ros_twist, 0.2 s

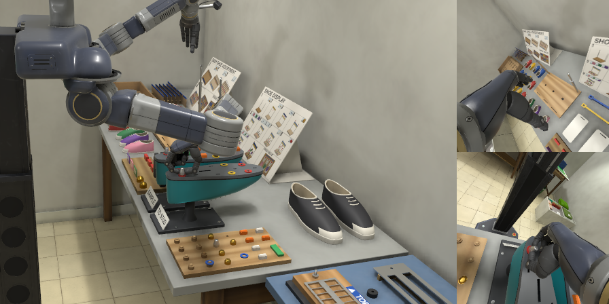R 348 -27 154, -5 1 -100, -94 33 5, 4, tips 17 32 106, 18 60 108, 6 43 67, -10 40 59, -21 40 53. L 539 558 429, -1 0 -100, -34 -94 0, 96, tips 15 12 123, 21 -106 124, 4 -106 125, -13 -107 122, -28 -104 102. Base. Camera -42 -1451 753, 33 88 -33, 94 -33 6

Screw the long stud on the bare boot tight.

right_twist: {linear: {x: 0.005, y: 0.001, z: -0.001}, angular: {x: -0.02, y: 0.00, z: -2.14}}
right_gripper: {position: 0.000}
right_thumb: {thumb_x: 0.000, thumb_y: 0.000, thumb_z: 0.000}
right_index: {index_x: 0.000, index_y: 0.000, index_z: 0.000}
right_middle: {middle_x: 0.001, middle_y: 0.000, middle_z: -0.009}
right_ring: {ring_x: 0.000, ring_y: 0.004, ring_z: -0.007}
right_little: {little_x: -0.002, little_y: 0.003, little_z: -0.005}
left_twist: {linear: {x: 0.000, y: 0.000, z: 0.000}, angular: {x: 0.00, y: 0.00, z: 0.00}}
left_gripper: {position: 0.096}
left_thumb: {thumb_x: 0.000, thumb_y: 0.000, thumb_z: 0.000}
left_index: {index_x: 0.000, index_y: 0.000, index_z: 0.000}
left_middle: {middle_x: 0.000, middle_y: 0.000, middle_z: 0.000}
left_ring: {ring_x: 0.000, ring_y: 0.000, ring_z: 0.000}
left_little: {little_x: 0.000, little_y: 0.000, little_z: 0.000}
cmd_vel: {linear: {x: 0.000, y: 0.000}, angular: {z: 0.00}}
